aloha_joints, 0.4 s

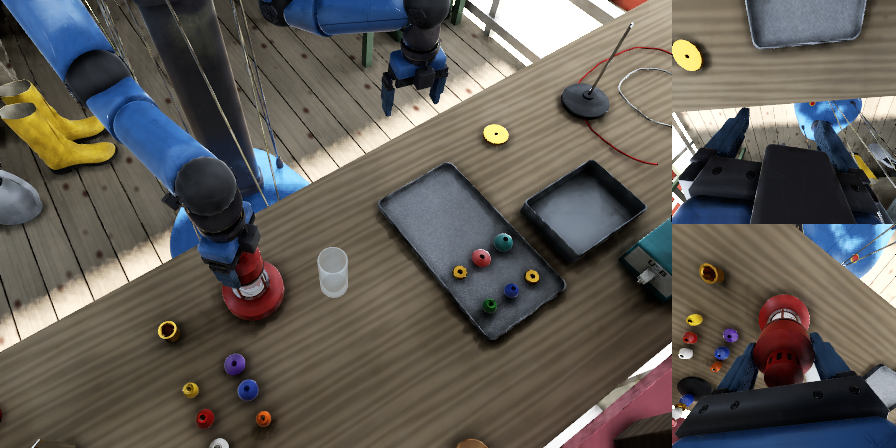R joints -25 29 76 0 -105 -32, 556 5 150, 0 0 -100, -84 54 0, 71. L joints 41 -6 121 0 -115 -41, 308 413 142, 0 0 -100, 0 -100 0, 94. Torso joints 804. Base. Camera 931 72 878, -47 13 -87, 30 95 -2
[0.713, -0.107, 2.117, -0.001, -2.010, -0.713, 1.00, -0.436, 0.504, 1.323, -0.004, -1.827, -0.563, 0.75, 0.804, 0.000, 0.000, 0.000]

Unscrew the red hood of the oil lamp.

[0.714, -0.107, 2.117, 0.000, -2.010, -0.714, 1.00, -0.435, 0.507, 1.319, 0.000, -1.831, -1.443, 0.66, 0.804, 0.000, 0.000, 0.000]
